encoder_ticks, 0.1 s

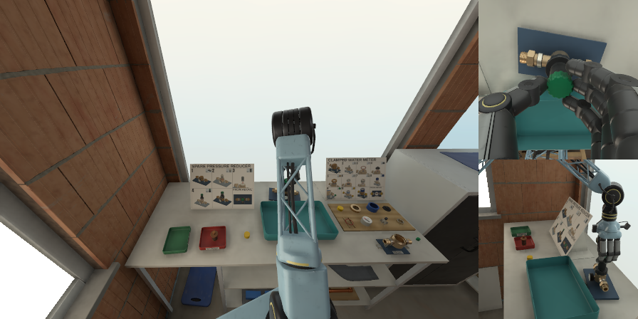R joints 21 42 -21 87 18 54 68, 677 -428 157, 1 0 -100, -43 -90 -1, 34, tips 0 -27 176, 30 19 176, 0 31 179, -30 18 176. Torso joints 546. Camera 23 171 858, 78 -30 -55, -36 -93 0
2287,2526,1809,3037,2251,2662,2819,34,0,-27,176,30,19,176,0,31,179,-30,18,176,546

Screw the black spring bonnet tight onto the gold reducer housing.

2246,2543,1741,3031,2305,2679,3055,19,0,-18,173,30,20,176,0,20,177,-30,19,176,546
